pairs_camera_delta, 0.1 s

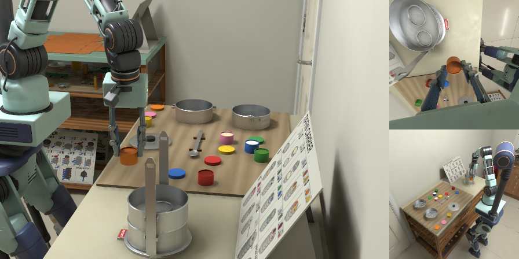R -158 41 1336, -2 87 50, -100 -2 0, 43. Base. Camera 1552, 2 -93 -36

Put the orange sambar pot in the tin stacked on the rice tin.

position x=+2 y=+17 z=-50 rotation rx=-0.7 ry=+3.2 rz=+1.2 grip=-6 | base forward=+0 left=+0 turn_left=+0.0
